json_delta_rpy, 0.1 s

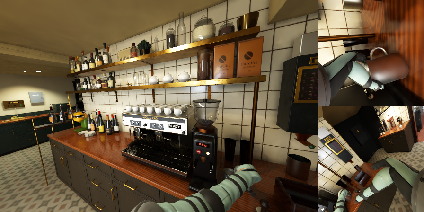R 371 -89 471, 27 93 -24, 93 -32 -19, 81, tips 13 -10 103, 18 89 104, 3 90 105. L 623 553 85, -22 66 -72, -95 -31 0, 64, tips 13 -2 105, 18 -79 106, 3 -78 105. Camera 47 89 637, 26 95 -15, 96 -27 -5

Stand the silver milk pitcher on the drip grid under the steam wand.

{"left": {"position": {"x": 0.1, "y": -2.0, "z": 2.8}, "grip": 0.60, "thumb": {"thumb_x": 0.4, "thumb_y": -0.9, "thumb_z": -0.8}, "index": {"index_x": 0.3, "index_y": 1.5, "index_z": -0.4}, "middle": {"middle_x": 0.0, "middle_y": 1.5, "middle_z": 0.0}}}
